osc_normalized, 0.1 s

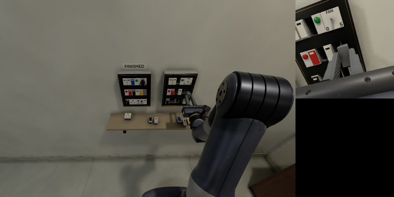R 543 -98 1032, 99 0 16, 0 -100 0, 21. Base. Camera 26 152 1459, 77 -1 -64, -2 -100 0

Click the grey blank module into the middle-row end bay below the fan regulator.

[0.005, -0.003, 0.000, 0.000, 0.000, 0.000, 0.78, 0.000, 0.000, 0.000]
